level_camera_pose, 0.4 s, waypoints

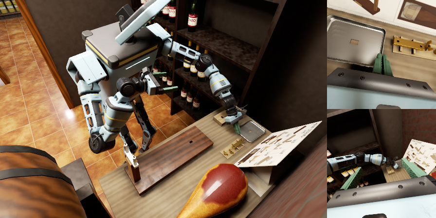R 31 502 695, 90 16 42, 42 3 -91, 110. L 494 923 728, 36 75 -56, -83 -2 -55, 3. Base. Camera 942, 1 70 71, 100 -1 0
R508625424590516542542503409110 L623731432536575444417498445003 B500500500

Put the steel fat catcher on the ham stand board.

L624728432536575444417498444000
